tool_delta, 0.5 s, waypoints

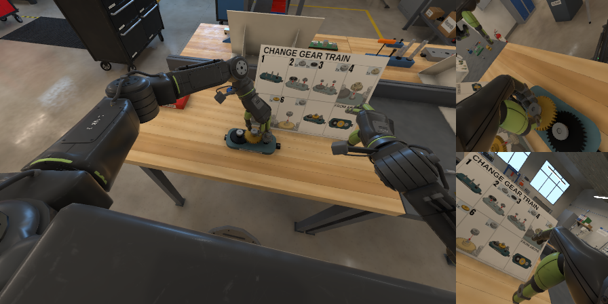R 353 390 317, 14 86 49, 24 -51 83, 96, tips 15 -12 123, 23 106 124, 6 106 125, -10 40 66, -21 39 60. L 97 492 399, 1 100 0, -80 1 60, 19, tips 15 -30 124, 22 -64 126, 4 -63 124, -12 -59 122, -27 -62 110. Base. Head 12 58. Camera 568, 0 85 53, 100 0 0

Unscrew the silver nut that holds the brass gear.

R500500499t500500500i500500500m500500500r500500500l500500500 L500501500499500421485t501487496i499509498m500504499r500500500l500502500 B500500500
